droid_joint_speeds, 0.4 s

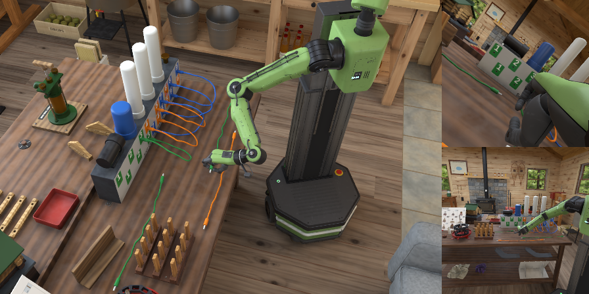R joints -23 59 99 -108 118, 240 -624 875, -19 -44 -88, -30 -82 48, 6, tips 17 31 105, 18 60 106, 6 43 73, -10 40 65. Torso joints 726. Base. Camera 1353 -774 2345, -64 11 -76, 17 99 0

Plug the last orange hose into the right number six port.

[1.32, -0.35, -1.11, 0.26, -0.54, 0.90, 0.000, -0.005, 0.003, -0.002, 0.008, 0.003, 0.000, 0.000, 0.000, 0.000, 0.000, 0.003, 0.000, 0.000, 0.000, 0.000]
